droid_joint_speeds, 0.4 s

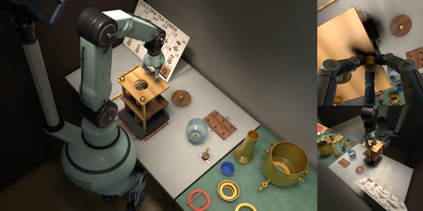R joints 15 0 129 3 44 62, 317 -83 1032, 0 0 -100, 20 -98 0, 20, tips 0 -18 146, 16 8 146, -16 8 145. Torso joints 290. Base. Camera -583 -529 2256, 51 24 -83, 43 -90 1

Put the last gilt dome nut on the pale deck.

[0.00, 0.00, 0.00, 0.00, 0.00, 2.10, 0.96, 0.000, 0.000, 0.000, 0.000, 0.000, 0.000, 0.000, 0.000, 0.000, 0.000, 0.000, 0.000, 0.000]
